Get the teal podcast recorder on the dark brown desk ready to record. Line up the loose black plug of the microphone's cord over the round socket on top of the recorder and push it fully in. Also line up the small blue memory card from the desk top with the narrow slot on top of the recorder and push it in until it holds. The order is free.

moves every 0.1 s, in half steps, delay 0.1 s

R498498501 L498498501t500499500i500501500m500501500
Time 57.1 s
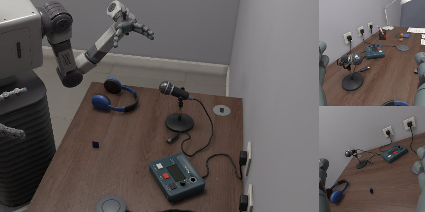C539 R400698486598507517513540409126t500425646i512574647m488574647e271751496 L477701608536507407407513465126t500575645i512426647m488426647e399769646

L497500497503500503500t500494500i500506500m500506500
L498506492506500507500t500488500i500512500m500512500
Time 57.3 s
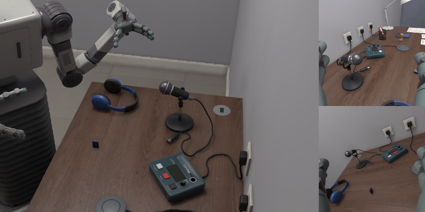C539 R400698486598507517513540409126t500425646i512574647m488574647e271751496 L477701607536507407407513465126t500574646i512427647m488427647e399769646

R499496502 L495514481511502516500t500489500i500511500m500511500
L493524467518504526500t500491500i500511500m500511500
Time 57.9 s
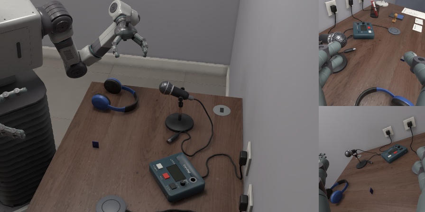C539 R400698486598507517513540409126t500425646i512574647m488574647e271751496 L475711595525537411405491470091t500557646i512448647m488448647e403764658

L490548432536502548500t500493500i500511500m500511500e594454549
L490542434535498546500t500492500i500512500m500512500e603450536
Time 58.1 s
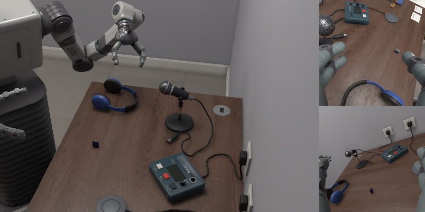C539 R400698486598507517513540409126t500425646i512574647m488574647e271751496 L474717588516553416407478469081t500553646i512455647m488455647e411759665

L488538435535490546500t500491500i500512500m500512500e608442524
L487532437535482544500t500491500i500512500m500512500e609440512
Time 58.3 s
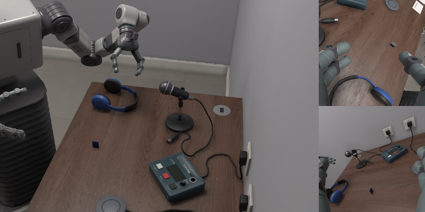C539 R400698486598507517513540409126t500425646i512574647m488574647e271751495 L473722581506565424412467465069t500548646i512462647m488462647e421754669

L486524440536476542500t500491500i500512500m500512500e612434501
L485514444535470538500t500491500i500506500m500506500
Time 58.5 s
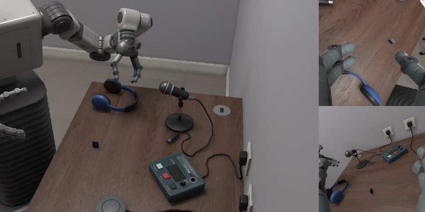C539 R400698486598507517513540409126t500425646i512574647m488574647e271751495 L472726574500575434421459454057t500543646i512469647m488469647e433748671

L483506446534462532500t500489500i500505500m500505500
L483502453533458528500t500488500
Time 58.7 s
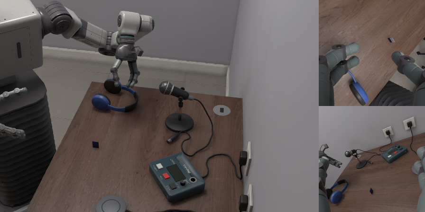C539 R400698486598507517513540409126t500425646i512574647m488574647e271751496 L470728569497583444433457440046t500537646i512474647m488474647e444741670

L484498455532456525500t500496499i500505499m500505499
L484496457531458523500t500485495i500513496m500513496
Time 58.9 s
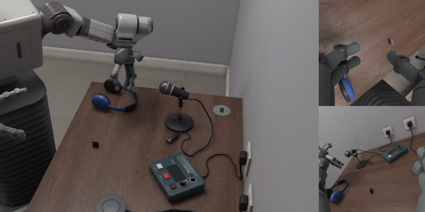C539 R400698486598507517513540409126t500425646i512574647m488574647e271751496 L469728564496589454448459425037t500530646i512475647m488475647e454732668

L484496463528462519500t500497500i500501500m500501500e575394465
L486500471523468516500t500489498i500505499m500505499e552432457
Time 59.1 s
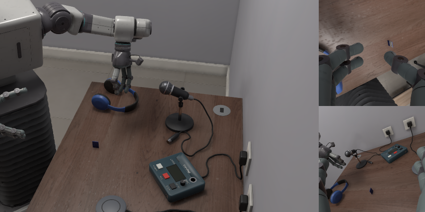C539 R400698486598507517513540409126t500425646i512574647m488574647e271751496 L467728560496593464462465414024t500524644i512482645m488482645e464720665

L486502473518472514500t500502502i500494502m500494502e536480442
L486502471518476512500i500495501m500495501
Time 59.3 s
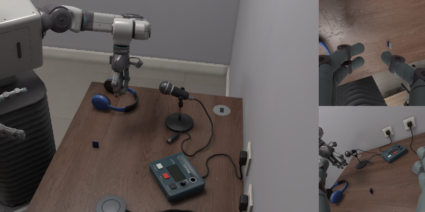C539 R400698486598507517513540409126t500425646i512574647m488574647e271751496 L466729557494596471474471408022t500521644i512482646m488482646e470711661

L474506459521476507500
L459514441526472503500e527534372
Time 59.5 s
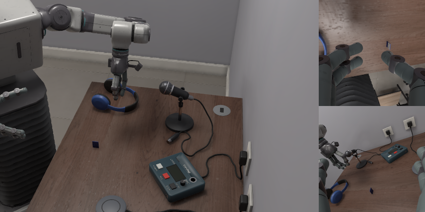C539 R400698486598507517513540409126t500425646i512574647m488574647e271751496 L465729554493597477484476404029t500524645i512478646m488478646e473712654

L446520430526478495500t500501500e524512369
L439524429521490484500e522488382
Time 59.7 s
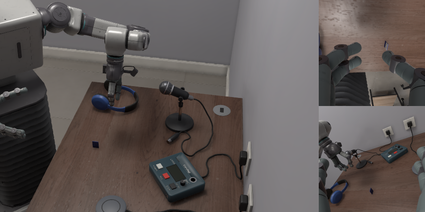C539 R400698486598507517513540409126t500425646i512574647m488574647e271751496 L461732547494599486494486401031t500524646i512477647m488477647e476716641

L435528435515500477500e514478392
L434532441510504476500e508478398
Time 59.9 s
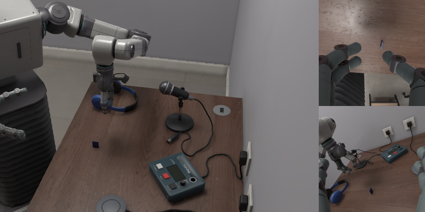C539 R400698486598507517513540409126t500425646i512574647m488574647e271751496 L454735540501600493495493400031t500525646i512476647m488476647e478715629

L448524454507506481500e503476418
L464518468505504486500e501476444
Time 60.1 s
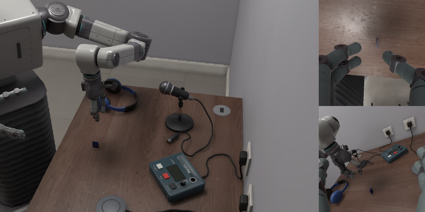C539 R400698486598507517513540409126t500425646i512574647m488574647e271751496 L448738534509600497493498400031t500525646i512476647m488476647e479712618

L481508484502502493500e500482469
hold
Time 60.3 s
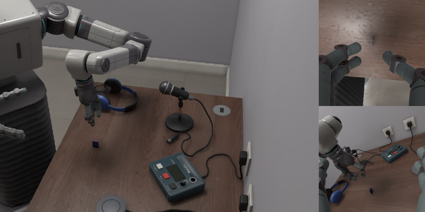C539 R400698486598507517513540409126t500425646i512574647m488574647e271751495 L445740531514599499492500400031t500525646i512476647m488476647e480709612

hold
hold
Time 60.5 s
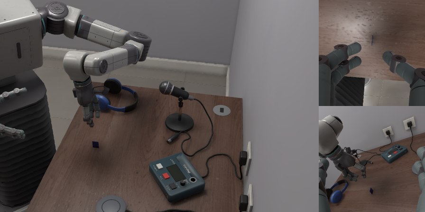C539 R400698486598507517513540409126t500425646i512574647m488574647e271751496 L445740531514599499491500400031t500525646i512476647m488476647e480708610

hold
hold
hold
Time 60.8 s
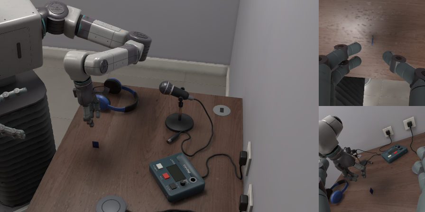C539 R400698486598507517513540409126t500425646i512574647m488574647e271751496 L445740531514599499491500400031t500525646i512476647m488476647e480708611

L499496502
L499494502
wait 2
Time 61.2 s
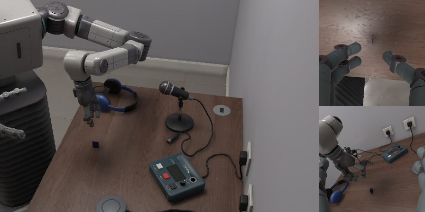C539 R400698486598507517513540409126t500425646i512574647m488574647e271751496 L445740531514599499491500400031t500525646i512476647m488476647e480708611

hold
R499500502 L499500502
R500514500e492504488 L498514501e502516493
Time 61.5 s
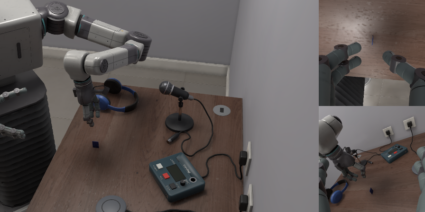C539 R400698486598507517513540409126t500425646i512574647m488574647e271751496 L445740531514599499491500400031t500525646i512476647m488476647e480708611

R501534498e485514475 L500534500502500499500e507540488
R501552496502500501500e483530469 L500552500e510562485
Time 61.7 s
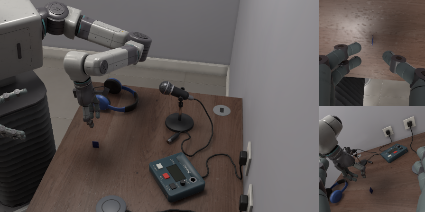C539 R400701486598507517513540409126t500425646i512574647m488574647e270751495 L445742531514599499491500400031t500525646i512476647m488476647e480709611

R501556498e486538473 L502556499e513566486
R499552502e487540475 L500552500500500500500e513564488
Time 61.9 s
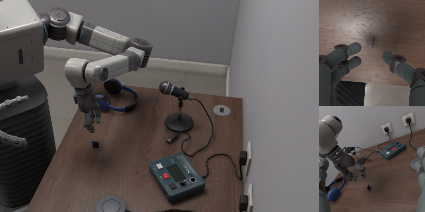C539 R400707485598508517513541410126t500425646i512574647m488574647e268754492 L445749531514599500491501400031t500525646i512476647m488476647e481715609

R497538505e493538473 L499538502e514560484
R495530505e496536470 L497530505e516554483
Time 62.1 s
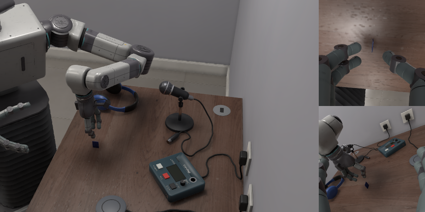C539 R400713485598508517513542410126t500425646i512574647m488574647e266758490 L445754530513599500491501400031t500525646i512476647m488476647e482722608

R495516505498500499500e500532463 L497518505e518546481
R495498505e502514468 L499500502498500499500e512524484
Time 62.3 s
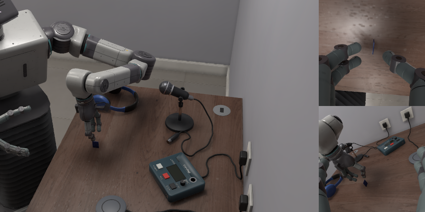C539 R400717485598508517513541410126t500425646i512574647m488574647e265762487 L445758531514599500491501400031t500525646i512476647m488476647e484728606

L499490502
hold
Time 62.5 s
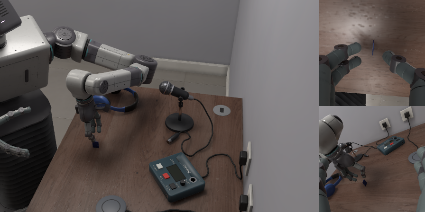C539 R400716485598507517513541409126t500425646i512574647m488574647e265764483 L445758530514599499491500400031t500525646i512476647m488476647e486732605

R497498505
hold
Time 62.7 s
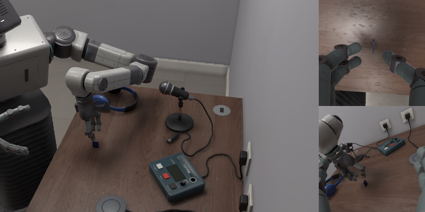C539 R400715486598507517513540409126t500425646i512574647m488574647e265763483 L445757531514599499491500400031t500525646i512476647m488476647e486731605

R502502499 L499504498t500497500i500503500m500503500
L499508498500504500500t500495500i500505500m500505500
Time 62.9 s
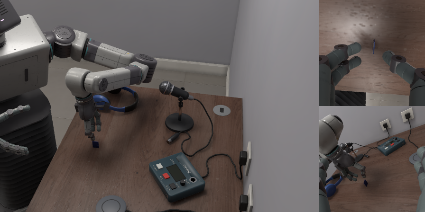C539 R400716486598507517513540409126t500425646i512574647m488574647e264763483 L445757531514599499491500400031t500525646i512476647m488476647e486731605

L499514498500508500500t500495500i500505500m500505500e504492505
L500522500500508500500t500497499i500503499m500503499e505482511
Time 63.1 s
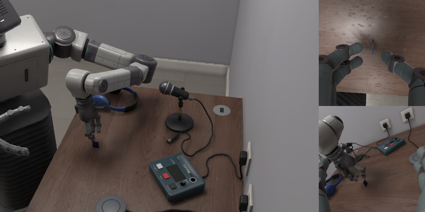C539 R400716486598507517513540409126t500425646i512574647m488574647e265763483 L445758530514599499489500401025t500521645i512480647m488480647e486731605

L500524500t500487495i500510497m500510497e505480511
L498526501500502500500t500497499i500502499m500502499e505488509
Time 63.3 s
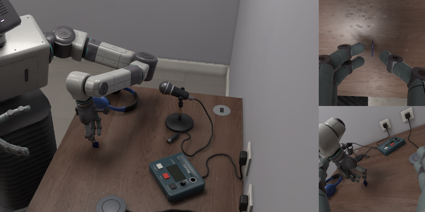C539 R400716486598507517513540409126t500425646i512574647m488574647e265763483 L445761530514599499487500401020t500519645i512482646m488482646e486729606

L498526501t500491497i500507498m500507498e504492507
L498522501t500505503i500497502m500497502e504494505
